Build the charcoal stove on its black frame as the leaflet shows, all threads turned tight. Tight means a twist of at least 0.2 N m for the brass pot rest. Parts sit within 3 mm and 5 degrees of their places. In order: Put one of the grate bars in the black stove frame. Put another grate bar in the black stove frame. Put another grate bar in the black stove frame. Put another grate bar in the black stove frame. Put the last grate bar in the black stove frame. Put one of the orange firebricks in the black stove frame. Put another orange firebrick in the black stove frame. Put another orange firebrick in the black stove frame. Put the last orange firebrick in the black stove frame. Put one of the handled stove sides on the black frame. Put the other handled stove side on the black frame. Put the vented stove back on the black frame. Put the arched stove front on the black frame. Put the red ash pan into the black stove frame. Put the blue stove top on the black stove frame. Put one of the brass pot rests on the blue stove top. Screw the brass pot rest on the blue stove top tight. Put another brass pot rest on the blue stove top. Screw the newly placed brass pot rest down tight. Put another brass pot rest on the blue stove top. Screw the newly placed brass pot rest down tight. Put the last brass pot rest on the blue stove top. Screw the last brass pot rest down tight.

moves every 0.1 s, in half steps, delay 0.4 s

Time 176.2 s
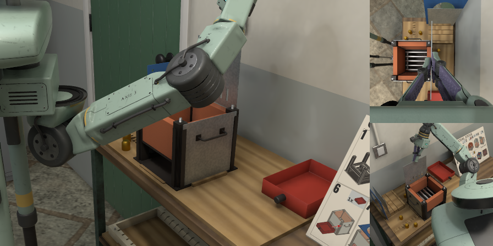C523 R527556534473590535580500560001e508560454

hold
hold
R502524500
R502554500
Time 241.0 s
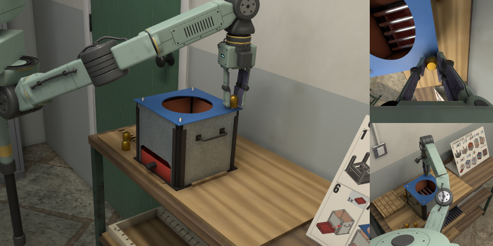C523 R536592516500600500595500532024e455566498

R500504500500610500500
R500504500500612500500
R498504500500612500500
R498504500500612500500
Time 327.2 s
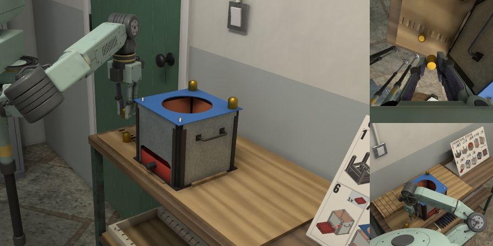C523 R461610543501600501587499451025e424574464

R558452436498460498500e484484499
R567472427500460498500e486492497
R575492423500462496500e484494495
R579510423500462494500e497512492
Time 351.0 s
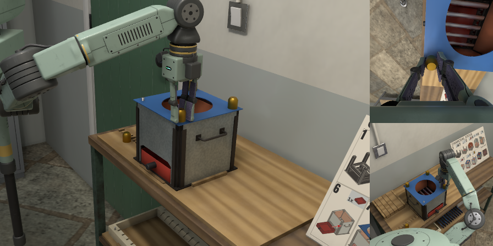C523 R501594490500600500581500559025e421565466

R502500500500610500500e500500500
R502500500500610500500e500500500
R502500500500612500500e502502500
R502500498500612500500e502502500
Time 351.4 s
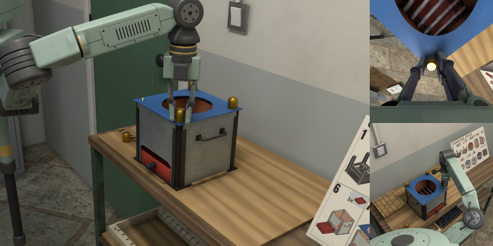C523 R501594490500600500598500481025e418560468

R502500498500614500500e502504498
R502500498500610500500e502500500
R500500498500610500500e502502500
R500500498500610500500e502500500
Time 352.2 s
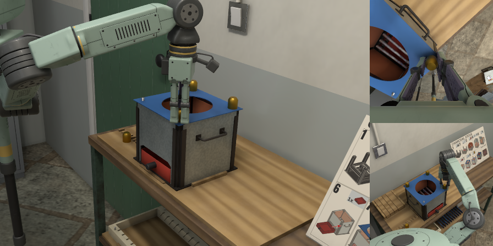C523 R502594490500600500477500403024e418560468

R500500498500612500500e502500500
R500500498500610500500e504504500
R500500498500614502500e502498502
R500500498500610502500e504502500
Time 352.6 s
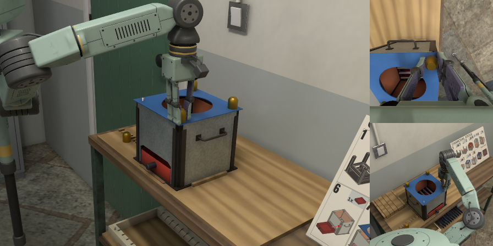C523 R502594490500600500413500451024e418559468

R500500500500614502500
R500500500500604502510e498490506
R500500500500568500508
hold
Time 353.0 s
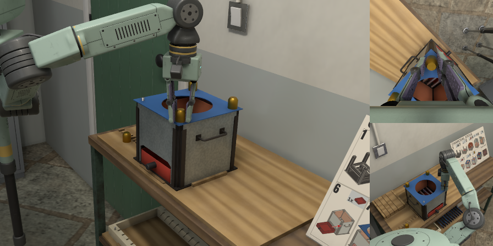C523 R502594490500600500404500529024e418560468

hold
R500498500500500502500
hold
R500500500
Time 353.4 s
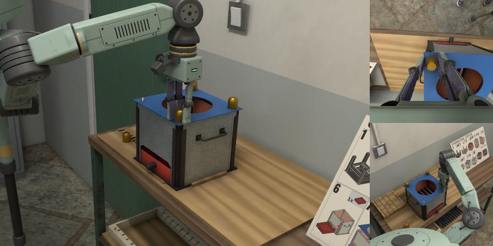C523 R502594490500600500438500578033e417558469

hold
hold
R500500500500454500509
R500500500500410500500e515532487
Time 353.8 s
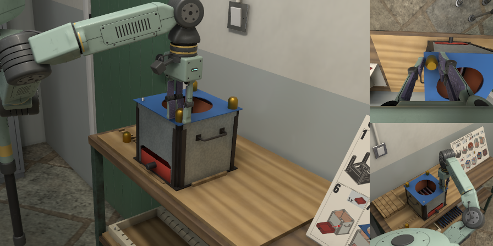C523 R502594490500600500438500578033e418558469

R500502500500392500500
R500502500500390500500
R500500500500390500500
R500500500500390500500
R500500500500390500500
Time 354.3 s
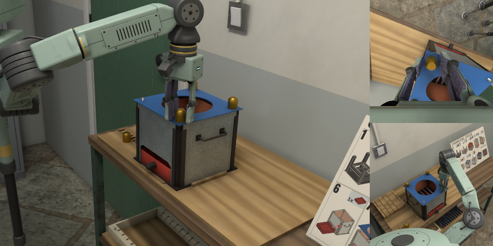C523 R502594490500600500411500546042e419561468

R500500500500388500500e504508498
R500500500500388500500
R500500500500388500500e504504500
R500500500500390500500e498498500
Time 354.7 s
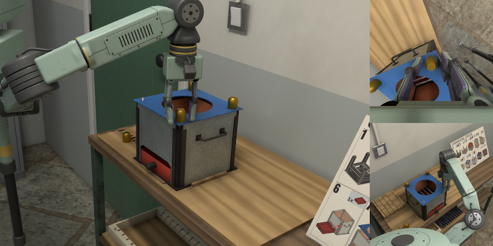C523 R502594490500600500405500468042e422567466

R500500500500390500500
R500500500500388500500e496492502
R500502500500388500500
R500498500500390500500e500500500
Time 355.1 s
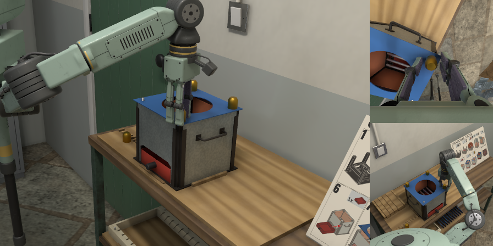C523 R502594490500600500458500409042e423569465

R500500500500388500500e500494502
R500500500500388500500
R498500500500390500500e500502500
R500500500500390500500e500498500
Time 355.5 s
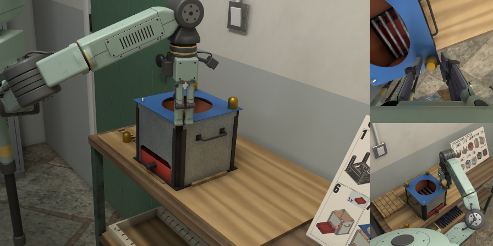C523 R501594490500600500536500407042e422568465

R500500500500390500500e500500500
R500500500500390500500e498496500
R500500500500388500500
R500500500500388500500e500498500
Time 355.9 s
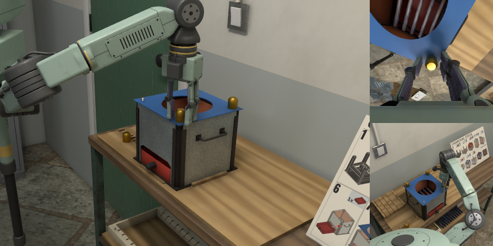C523 R502594490500600500593500462042e423569465

R500502500500388500500e498496502
R500500500500388500500
R500498500500388500460e500500500
R502500500500390500460e500498500
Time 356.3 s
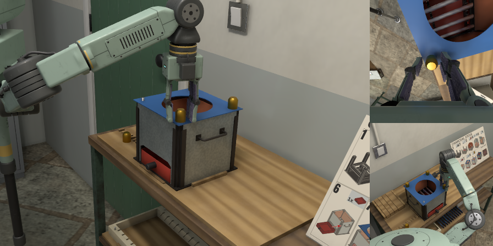C523 R501594490500600500591500540042e423569465

R500500500500398500460
R500500500500434500463
hold
R500500500500496500500
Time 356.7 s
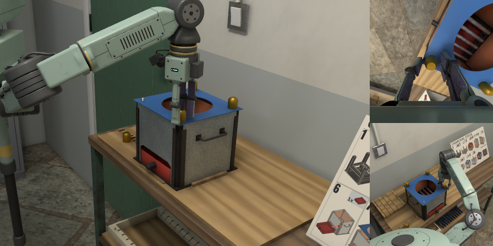C523 R502594490500600500533500594040e423569465

hold
hold
hold
R500500500500544500500
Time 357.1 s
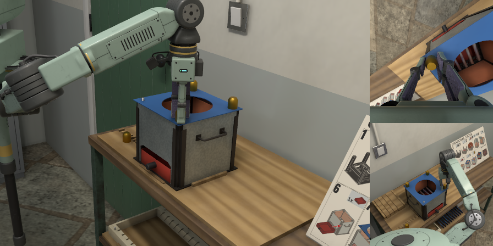C523 R502594490500600500495500600025e424570465

R500500500500590500500
R500500500500608500500
R500500500500610500500e485468509
R500500500500610500500
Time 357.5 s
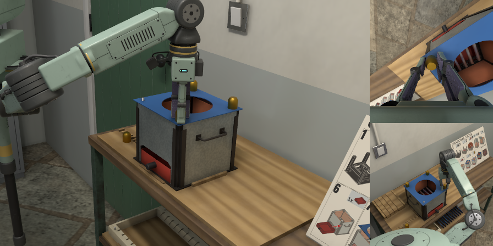C523 R502594490500600500498500600025e424570465

R500500500500612500500
R500500500500612500500
R500500500500612500500e492482507
R502500500500612500500e498490504
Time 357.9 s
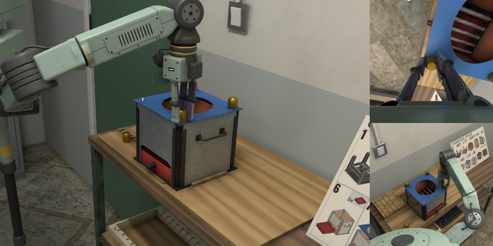C523 R501594490500600500568500573025e421566466

R502500500500610500500e498492504
R502500500500610500500e502498502
R502500500500610500500e502498502
R502500500500610500500e504504500
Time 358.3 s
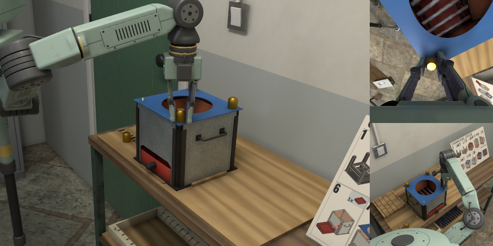C523 R501594490500600500600500500025e418560468

R502498498500608500500e502500500
R502498498500612500500e504502500
R500498498500610500500e502500500
R500498498500610500500e504504500
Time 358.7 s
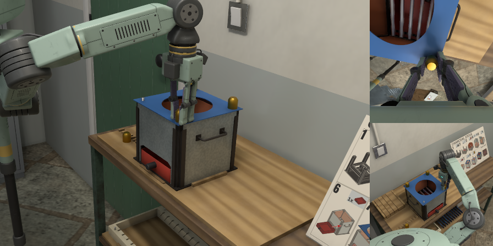C523 R501594490500600500570500429025e418559468

R500498498500612500500
R500498498500612500500e504498502
R500498498500612500500e502498502
R500498498500612500500e506506498
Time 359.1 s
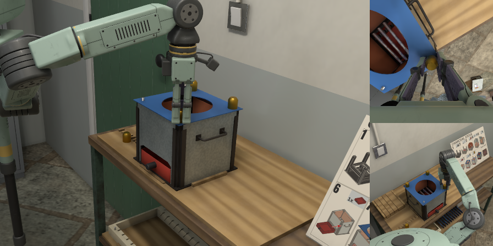C523 R501594490500600500498500400025e418560468

R500498498500612500500
R500498498500612500500e504502500
R500498498500610500500e502502500
R500498500500610502500e506506500
